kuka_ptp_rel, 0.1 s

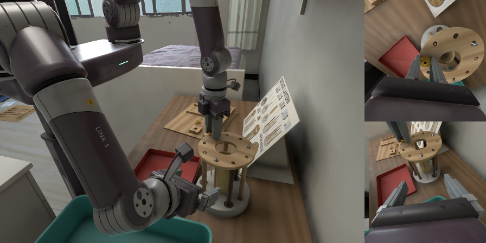R joints 13 57 57 31 -118 -67 -142, 507 -109 226, 5 82 -57, 100 -7 -1, 94. L joints -12 57 5 101 -1 17 -111, 456 107 228, 0 0 -100, 84 -55 0, 27. Torso joints 906. Base. Camera 666 -402 598, -46 72 -52, 86 51 -4

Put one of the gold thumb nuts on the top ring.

L: PTP_REL {A1 0.00, A2 -0.17, A3 0.30, A4 -0.08, A5 -0.01, A6 -0.07, A7 -11.88}
L: GRIP(0.2)
